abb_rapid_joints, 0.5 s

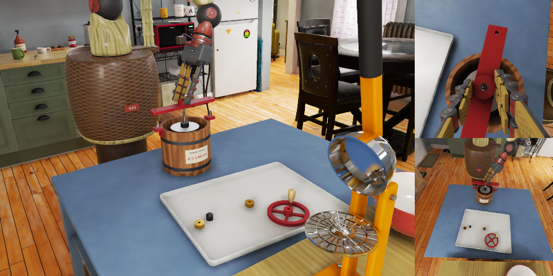R joints -26 24 21 114 -47 38 -34, 485 84 1099, 11 -45 -89, -98 -22 -1, 33. Torso joints 450. Base. Camera 1517 -452 1435, -79 48 -38, 53 85 -3
MoveAbsJ [-26.1,23.7,20.7,114.0,-47.2,37.8,-34.4], vmax, fine, tool0;
g_MoveTo 32.9;
Set_torso [450.3];
Set_base [0.0,0.0,0.0];

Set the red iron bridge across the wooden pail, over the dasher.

MoveAbsJ [-27.3,25.4,22.6,112.7,-51.9,37.7,-30.0], vmax, fine, tool0;
g_MoveTo 23.1;
